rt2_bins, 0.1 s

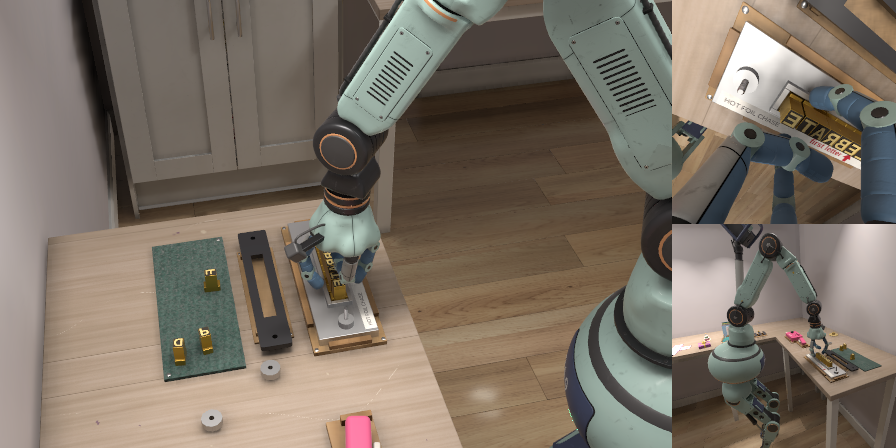R 379 -96 58, 5 1 -100, 32 -95 0, 46, tips 0 29 103, 28 16 147, -28 16 147. Base. Camera 320 775 922, 6 -76 -65, -100 -7 0

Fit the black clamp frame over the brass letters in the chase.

0 129 128 134 128 128 130 158 128 128 128 129 128 128 127 129 128 128 128 128
